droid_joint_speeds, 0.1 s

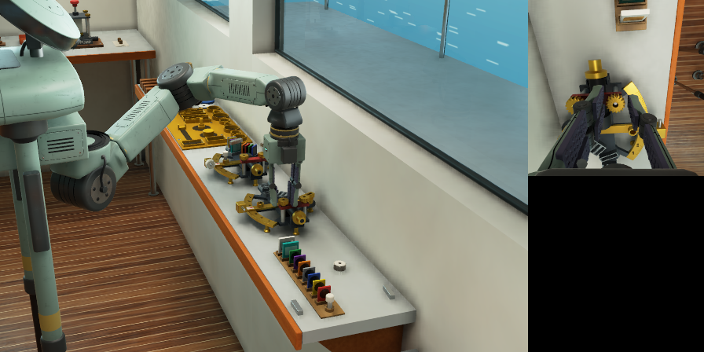R joints -34 114 76 104 63 96 -155, 643 -179 91, 0 0 -100, -99 16 0, 31. Torso joints 586. Base. Camera -29 -1547 776, 38 84 -38, 91 -41 1

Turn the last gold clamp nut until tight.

[0.09, -0.34, -0.20, 0.01, 0.26, 0.29, 1.49, 1.00, 0.011, 0.000, 0.000, 0.00]
